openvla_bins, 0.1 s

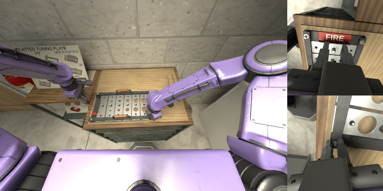R 57 132 606, 0 53 85, -38 -79 49, 14. L -354 19 576, 0 54 84, 4 -84 53, 28. Base. Head 0 58. Camera 629, 0 -53 -85

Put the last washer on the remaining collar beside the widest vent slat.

128 128 128 128 128 128 66 128 128 128 128 128 128 77 128 128 128 128 128
